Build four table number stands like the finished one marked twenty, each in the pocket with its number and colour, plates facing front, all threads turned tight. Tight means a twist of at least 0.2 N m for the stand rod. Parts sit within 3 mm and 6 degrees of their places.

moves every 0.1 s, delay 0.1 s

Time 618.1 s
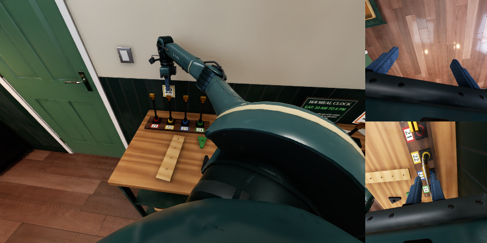C541 R480581413500600500515500599019e523544354 L378577181500600500449500414110e413555123 E447540

R522473491
R542482484500499500500
R555498481
R559510480499499500500
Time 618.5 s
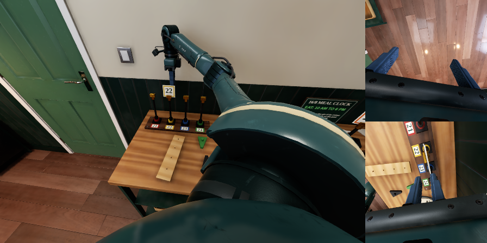C541 R489571409500600501514499599019e533542354 L378577181500600500449500414110e413555123 E447540

R558515480499498500500
R558517481500498500500
R559518481500498500500
R559518482
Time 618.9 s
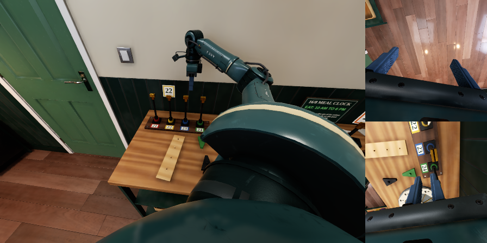C541 R514577400500600501512499599019e562545346 L378577181500600500449500414110e413555123 E447540

R558517483499499500500
R558517483500498500500
R558518483500498500500e535485464
R558518483e530489464
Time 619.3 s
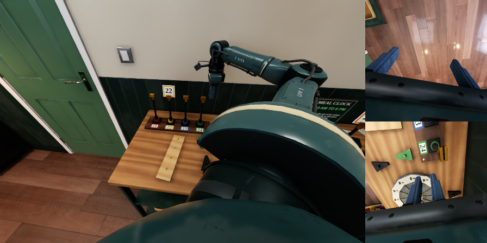C541 R540585392500600500509500600019e583537331 L378577181500600500449500414110e413555123 E447540

R558518483500498500500e525491466
R558517483
R558517482500499499500
R558517481500498499500
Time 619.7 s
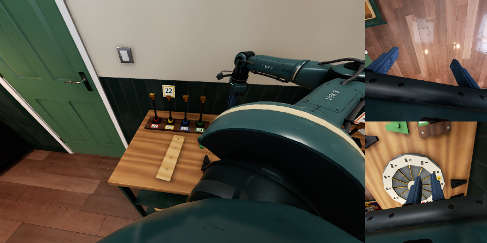C541 R565593384500600500507500600019e595533315 L378577181500600500449500414110e413555123 E447540

R557517481e513500472
R556518480500499500500e511503475
R557518479500498500500e510505474
R557517478e508505478
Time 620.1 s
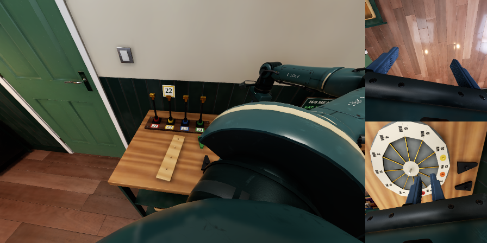C541 R590600375500600500504500600019e600532302 L378577181500600500449500414110e413555123 E447540

R556518476500499500500e507507479
R554518475500498499500e506509481
R554517474500498499500e505511483
R553517472
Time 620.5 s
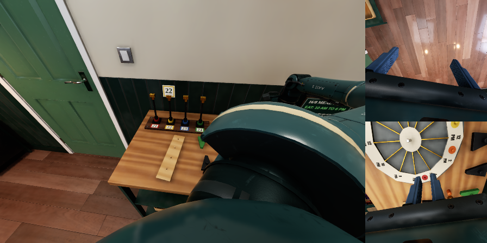C541 R615608364500600500502500600019e604535292 L378577181500600500449500414110e413555123 E447540

R553518470500498500500
R552518469
R550517468500498499500
R546516468
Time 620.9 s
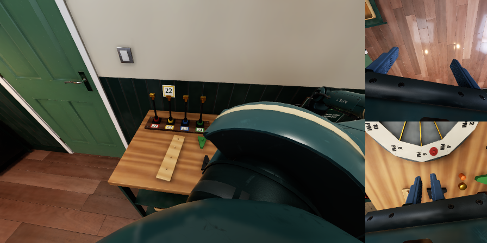C541 R638616351499600500499500600019e605541286 L378577181500600500449500414110e413555123 E447540

R535512474
R523508482500499500500
R511504491
hold
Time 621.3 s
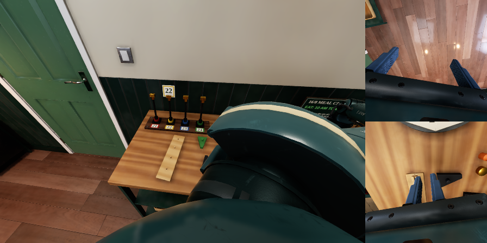C541 R654621339500600500497500600019e605546285 L378577181500600500449500414110e413555123 E447540

R500500500
hold
B500500499
B500500489
B500499472
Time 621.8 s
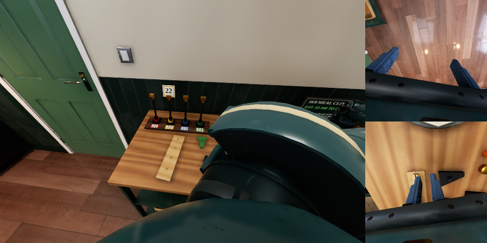C541 R654622338500600500497500600019e605547285 L378577181500600500449500414110e413555123 E447540

B500499456
B500499450
B500499455
B500499469
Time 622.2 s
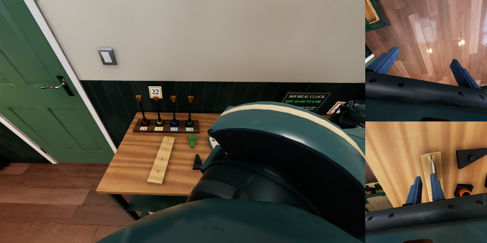C541 R655622338500600500497500600019e605547285 L378577181500600500449500414110e413555123 E447540

B500500487
hold
hold
hold
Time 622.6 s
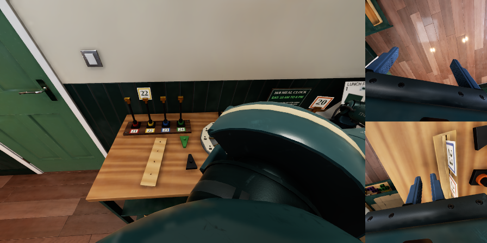C541 R654622338500600500497500600019e605547285 L378577181500600500449500414110e413555123 E447540

hold
hold
R499500502
R496501511
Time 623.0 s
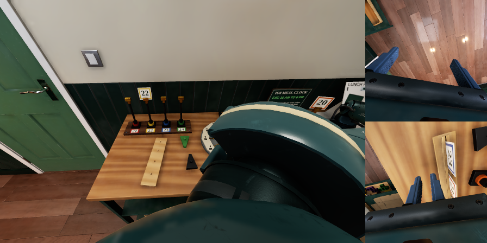C541 R654622338500600500497500600019e605547285 L378577181500600500449500414110e413555123 E447540

R493502522
R490503531
R489504534500499500500
R492511525
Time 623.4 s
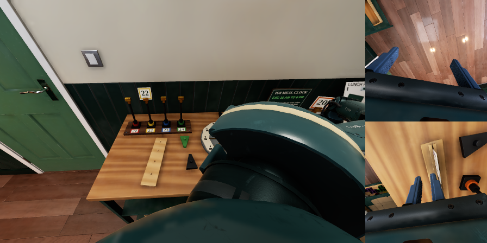C541 R651623349500600500497500600019e604548292 L378577181500600500449500414110e413555123 E447540

R496518513
R499519504
R500517501
R500510500
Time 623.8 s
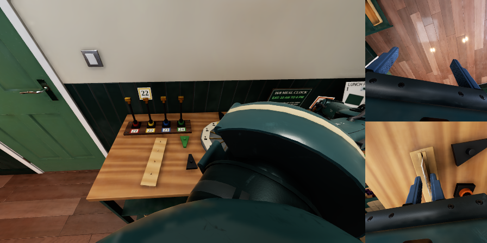C541 R650630354500600500496500600019e601553300 L378577181500600500449500414110e413555123 E447540

R500503500
hold
hold
R500500500500500500481
hold
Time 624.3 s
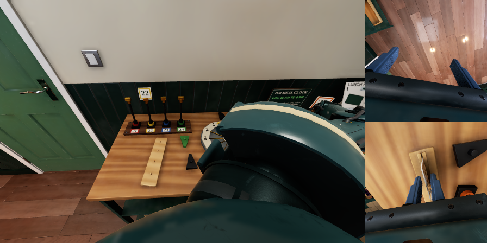C541 R650631354500600500496500600019e601555301 L378577181500600500449500414110e413555123 E447540

hold
hold
hold
hold
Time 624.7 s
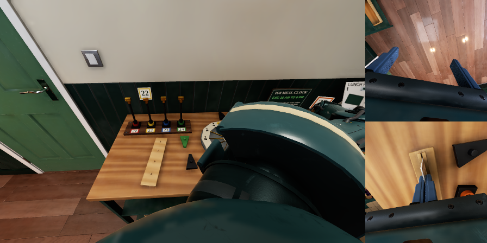C541 R650631354500600500496500600001e601555301 L378577181500600500449500414110e413555123 E447540

R500487500
R498474500
R485465504
R470463508
